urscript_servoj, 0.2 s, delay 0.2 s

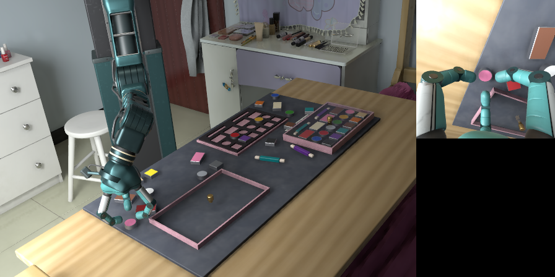R joints 3 21 77 -34 -77 -120, 535 -85 36, 0 0 -100, -48 88 0, 39, tips 0 -28 137, 24 14 136, -24 14 136. Torso joints 734. Base. Camera 1492 -46 730, -87 16 -47, 23 97 -10
servoj([0.0573, 0.3727, 1.3459, -0.5906, -1.3423, -2.1029])
rq_move(187)
set_thumb([0.000, -0.028, 0.137])
set_index([0.024, 0.014, 0.136])
set_middle([-0.024, 0.014, 0.136])
set_torso([0.734])
set_base([0.000, 0.000, 0.0000])

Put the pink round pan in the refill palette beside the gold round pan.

servoj([0.0570, 0.3751, 1.2601, -0.6031, -1.2732, -2.0546])
rq_move(215)
set_thumb([0.000, -0.022, 0.137])
set_index([0.016, 0.009, 0.136])
set_middle([-0.016, 0.009, 0.136])
set_base([0.000, 0.000, 0.0002])
